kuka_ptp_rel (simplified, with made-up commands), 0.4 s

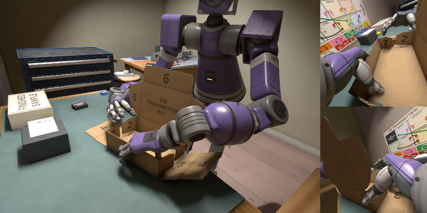R joints 26 23 1 101 106 -50 -26, 482 -112 91, 11 93 -36, 87 9 49, 96, tips 14 -16 121, 21 106 124, 4 107 125, -12 107 121. L joints 73 22 -41 73 77 -66 -31, 574 29 36, -12 -25 -96, -52 84 -15, 89, tips 16 6 125, 21 -100 125, 4 -97 125, -12 -94 122. Torso joints 421. Base. Camera 917 334 419, -74 -53 -41, -60 80 5

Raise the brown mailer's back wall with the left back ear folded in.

R: PTP_REL {A1 3.24, A2 4.81, A3 -4.97, A4 -0.74, A5 -5.80, A6 1.33, A7 15.89}
R: GRIP(89.8)
R: SET_thumb({thumb_x 0.3, thumb_y 3.5, thumb_z 0.5})
L: PTP_REL {A1 0.03, A2 -0.03, A3 0.01, A4 -0.12, A5 0.04, A6 -0.01, A7 -0.08}
L: GRIP(74.8)
L: SET_thumb({thumb_x -0.6, thumb_y -2.0, thumb_z 0.5})
